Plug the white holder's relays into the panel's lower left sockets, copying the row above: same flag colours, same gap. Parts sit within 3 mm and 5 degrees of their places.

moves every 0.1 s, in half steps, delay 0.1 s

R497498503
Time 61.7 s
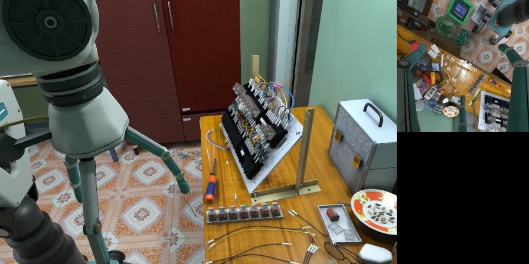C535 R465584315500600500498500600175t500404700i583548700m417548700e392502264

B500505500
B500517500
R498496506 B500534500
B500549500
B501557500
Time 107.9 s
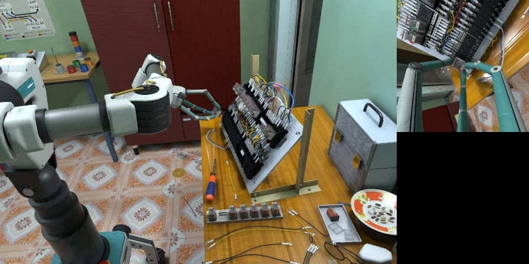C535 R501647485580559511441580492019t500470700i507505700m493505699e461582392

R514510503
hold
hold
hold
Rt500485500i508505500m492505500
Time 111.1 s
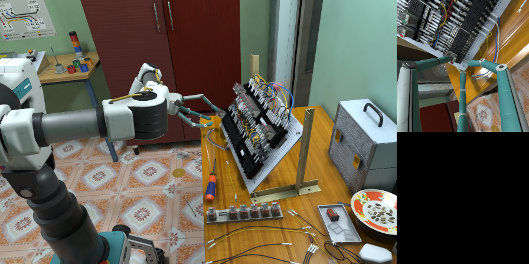C535 R497651484581557514444582492042t500458700i517510700m483510699e461586391

R494502500t500508500
R469480491498502512500t500508498
R437452480500504513500t500507496e508464490
R425430455505516515500t500498497e511432487
R438430423512532519500t500494499e516414474
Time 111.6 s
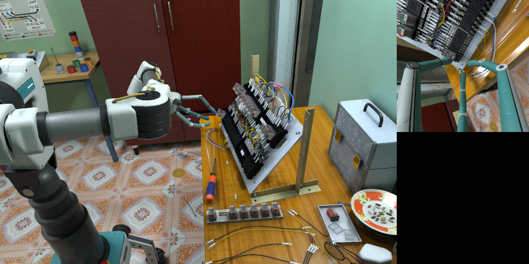C535 R494650483579560512440580492037t500466699i517510700m483510699e462585391

R473450395519548526500t500494501e518430449
R503466382522556529500t500496501e519444428
R519476379523560531500e519468409
R525482380525560530500e517490402
R530486379525560530500
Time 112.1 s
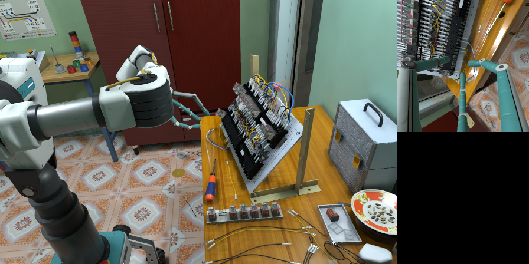C535 R487640463570572499430569520041t500458699i517510700m483510699e465571381

R532486380524560529500e509502389
R534486378524560529500e504492387
R532484380524560529500e498492385
R534486380524560529500
R536488379524560529500
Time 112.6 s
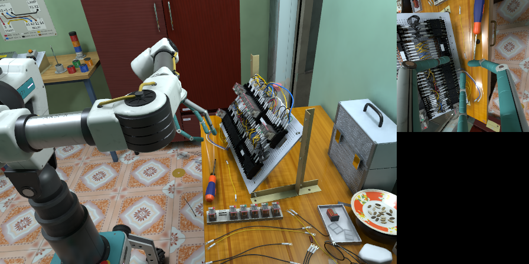C535 R493639437550586488434547559041t500458699i517510700m483510699e467570358

R539488378524560529500
R539490376525558530500
R544492374525558530500
R550494371525558530500
R560498371524560529500
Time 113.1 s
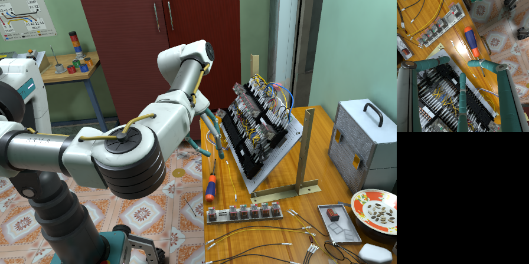C535 R499638412525596488458522588041t500458699i517510700m483510699e463575334

R572502368524560529500
R594514378520552526500
R621528398517538519500
R627550428509524512500
R613572455504514506500
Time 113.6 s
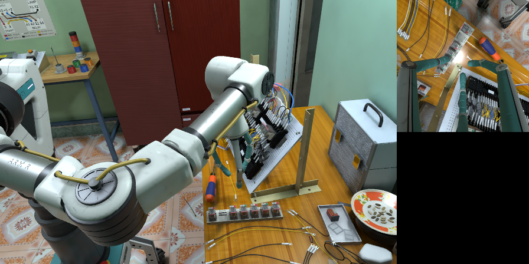C535 R514639388502600499492501600041t500458699i517510700m483510699e457579320

R580582477
R546576491
R518558498
R504532501
hold
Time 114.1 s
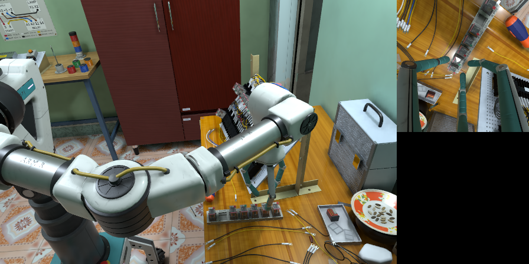C535 R530654381499600501499499600041t500458699i517510700m483510699e460585327

hold
hold
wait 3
R499496504
hold
hold
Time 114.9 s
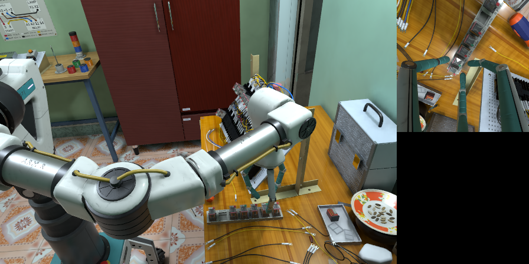C535 R531656381500600501498499600041t500458699i517510700m483510699e460585327

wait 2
R497512501
R496528501498502499500
R496540501
R497538501
R497524501
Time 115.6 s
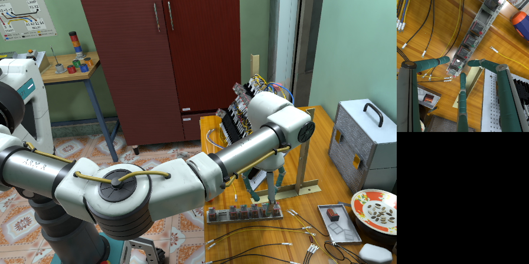C535 R531659381500600500499500600041t500458699i517510700m483510699e460587327

hold
hold
hold
hold
Rt500513500i490494500m510494500
hold
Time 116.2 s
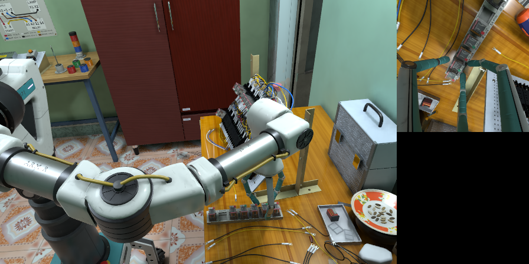C535 R530663381500600500499500600041t500458699i517510700m483510699e459589327

hold
Rt500504500i496498499m504498500
Rt500506500i495497498m505496499
Rt500509500i494495497m507495498
Rt500511499i493494497m508493497
Rt500512499i493493497m508492497
Rt500513497i493492497m507491496
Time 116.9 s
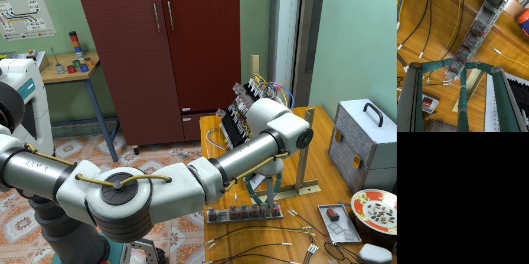C535 R530663381500600500499500600020t500470701i508506700m492506700e459588327

Rt500514496i494491497m507490496
hold
hold
hold
R497474501
R497448501
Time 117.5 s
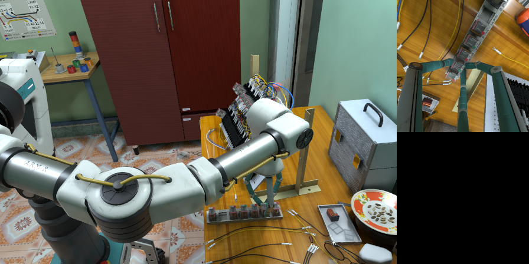C535 R530663381500600500499500600019t500470700i507505700m493505700e459588327

R490410503
R472388507501498498500
R433386517499496497500
R393402528497492497500
R375428556491478490500
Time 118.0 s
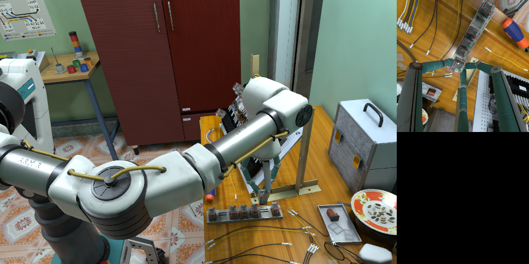C535 R527647382501600500499500600019t500470700i507505700m493505700e459582324

R380452583484464484500
R404472604478450478500e515472529
R427486612475444474500
R448494611474442472500
R457498610474442472500
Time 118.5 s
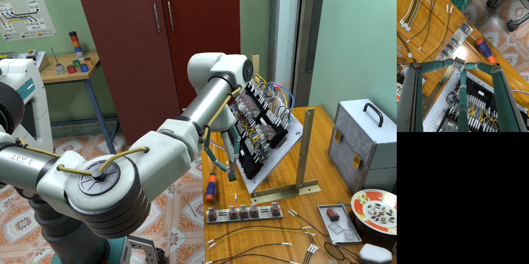C535 R507637397514599492475512596019t500470700i507505700m493505700e459576323

R464500608476442472500
R469502608476442472500
R474504605476442472500
R476506604476442472500
R476506604476442472500
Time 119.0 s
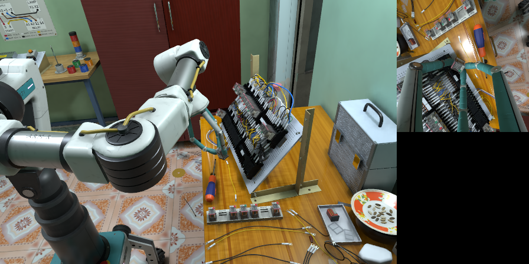C535 R501637418538591485444535575019t500470700i507505700m493505700e465572340

R477506602476442471500
R477508602476440471500
R479508601476440471500
R479508601476442471500e501476583
R482508600475442470500
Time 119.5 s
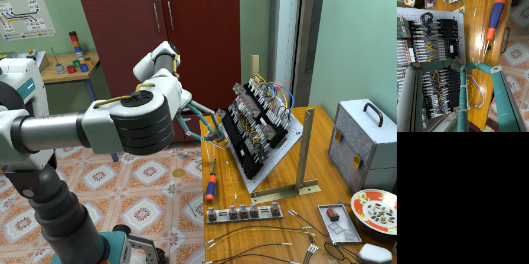C535 R498638439561579491429558540019t500470700i507505700m493505700e467568358

R481510603475442470500
R484510607476442472500
R486512612479450476500
R492514614483460481500
R496514601489474488500
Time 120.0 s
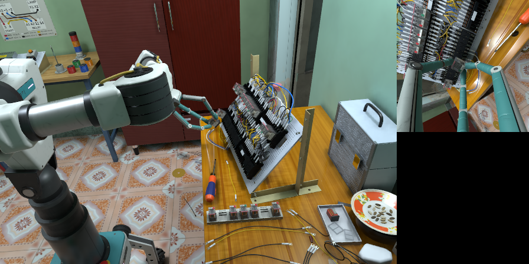C535 R496640461576565506435576501019t500470700i507505700m493505700e466564375

R502512579
R502506547499494497500
hold
R497500508501498498500
hold
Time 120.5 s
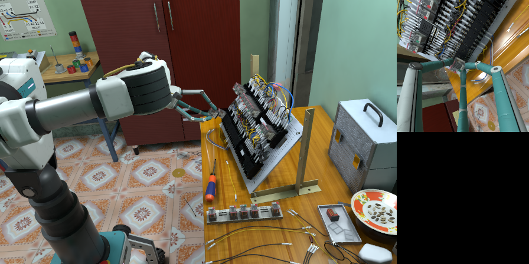C535 R497642476578561512439579490019t500470700i507505700m493505700e464566386

hold
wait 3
R500498500
hold
hold
R509508503501502498500
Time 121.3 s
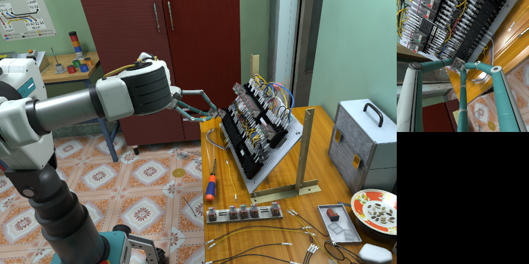C535 R497642476578561513440579490019t500470700i507505700m493505700e464566386

R520516505503502499500
R532526507503502499500e499516504
R538528507
R533526507
R527522507
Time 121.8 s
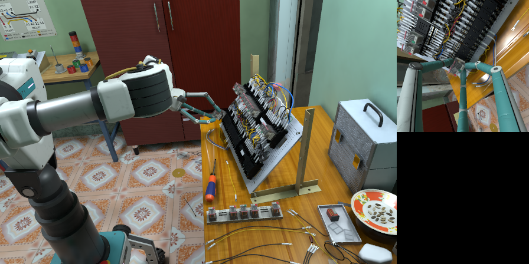C535 R501645477579560512440580492019t500470700i507505700m493505700e464568387

R520516505
R514508503
hold
hold
R504502501
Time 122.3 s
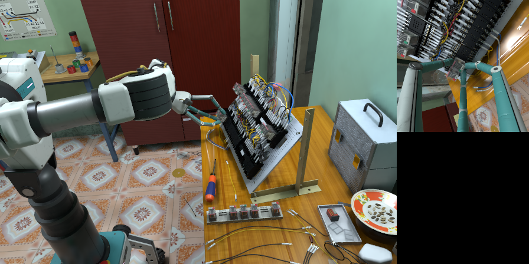C535 R505649477579560513440580492019t500470700i507505700m493506700e464571387

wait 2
R499498502
R497494501501500503500
R499496502
hold
R499500502
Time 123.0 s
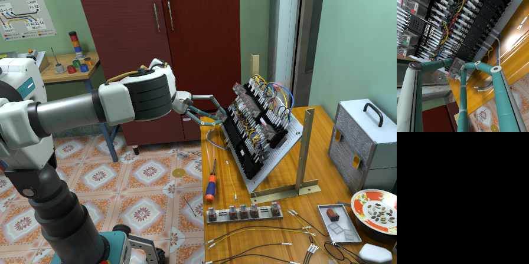C535 R505649477578561513440579492019t500470700i507505700m493506700e464571387

R501500503
hold
hold
hold
Rt500485500i509505500m492505500
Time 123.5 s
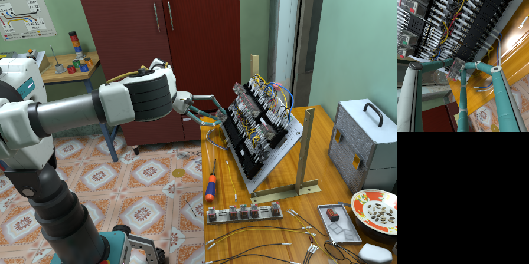C535 R505649478578561513440579492019t500470700i507505700m493506700e464571386

Rt500481500i512507500m487507500
Rt500480500i512507499m488507499
Rt500491500i507504500m492504500
Rt500502500i501500500m499500500
Rt500507500i498498501m502498501
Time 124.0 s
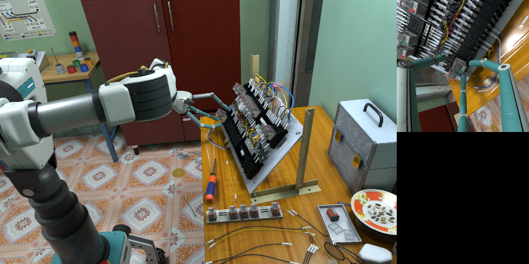C535 R505649478578561513440579492051t500450700i520512699m481513699e464571386

hold
hold
Rt500501500
Rt500501500
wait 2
R485488499498500499500
R472480496
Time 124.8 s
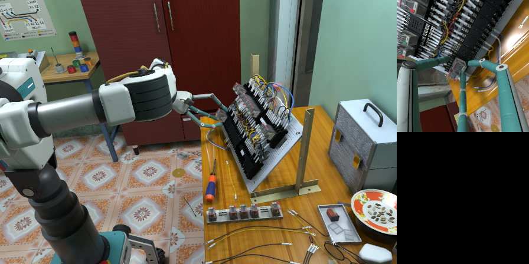C535 R505649478578561513440579492042t500457700i517510700m483511700e464571386

R453486494496498499500
R448502492
R461522495
R480534497
R499532502
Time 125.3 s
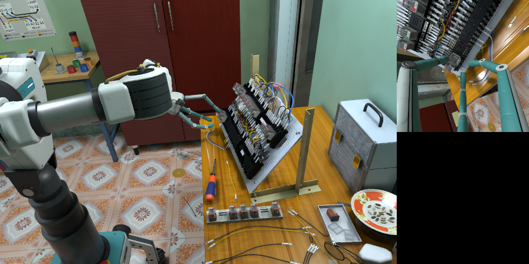C535 R498649476578561513440580490042t500457700i517510700m483511700e463570387

R509526503
R518520504
R524522504t500503500
Rt500507501
R522520504t500510501
